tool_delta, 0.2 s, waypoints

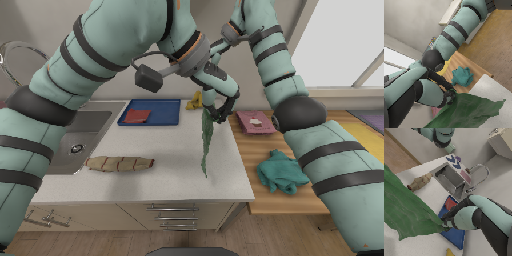R 54 172 424, 0 100 -2, -100 0 6, 0, tips 11 42 104, 19 43 106, 2 39 105. L 51 170 215, 1 99 13, -100 1 1, 0, tips 14 -41 102, 19 -47 106, 4 -35 102. Base. Head 0 35. Camera 1363, 0 68 73, 100 0 0

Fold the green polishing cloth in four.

R501502498500498497500t506530483i496476487m503489493 L503499501500500500500t504477486i497521489m501505497 B500500500
